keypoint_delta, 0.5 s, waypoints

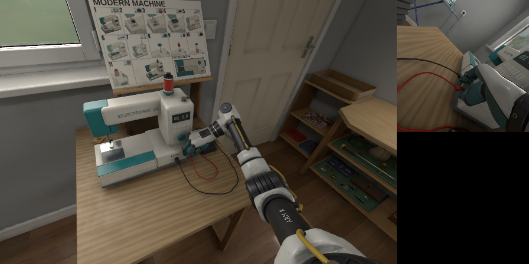R 7 564 502, -38 92 -4, -82 -36 -44, 9, tips 13 35 124, 24 59 127, 4 59 126, -11 43 56, -22 42 51. Base. Head -33 34. Camera 1336, 5 65 76, 100 -7 0

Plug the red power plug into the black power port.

R496498507495497494510504503t511536482i496479491m501481490r500500500l501499501 B500500500 E501500
